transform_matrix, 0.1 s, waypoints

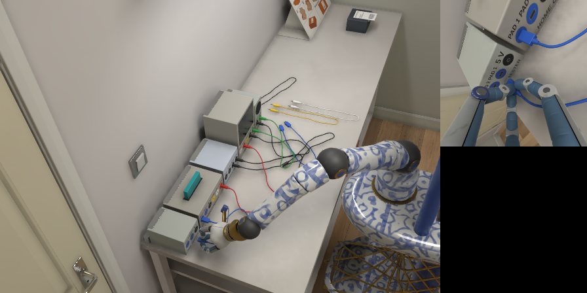R 619 452 874, 71 -1 -70, -70 1 -71, 7, tips 0 -5 143, 13 3 146, -15 4 146. Base. Camera 68 1230 2287, 35 -61 -71, -90 -43 -8
matrix: -0.017 -0.701 0.713 0.619 -1.000 0.012 -0.012 0.452 0.000 -0.713 -0.701 0.874; gripper: 0.007; thumb: 0.000 -0.005 0.143; index: 0.013 0.003 0.146; middle: -0.015 0.004 0.146
base: 0.000 0.000 0.000

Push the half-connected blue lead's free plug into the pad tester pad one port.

matrix: -0.018 -0.701 0.713 0.627 -1.000 0.013 -0.013 0.451 0.000 -0.713 -0.701 0.873; gripper: 0.000; thumb: 0.000 -0.004 0.142; index: -0.001 0.000 0.140; middle: -0.002 0.001 0.140
